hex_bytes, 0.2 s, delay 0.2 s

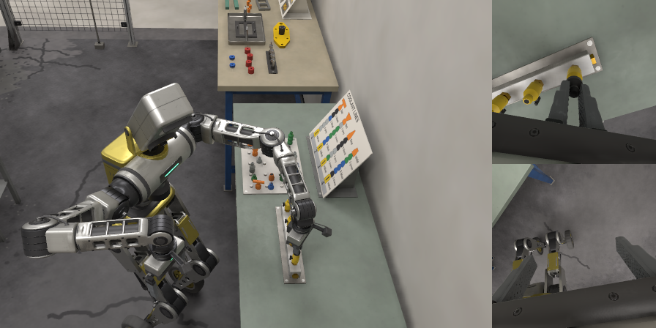R -177 1099 677, 0 100 0, -50 0 -86, 110. L 224 1295 919, 1 100 0, -54 1 -84, 14. Base. Camera 2193, 2 70 72, 100 -3 0

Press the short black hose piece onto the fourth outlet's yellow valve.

8008008008008008000007FB7F68718057E27FFFEF800800800
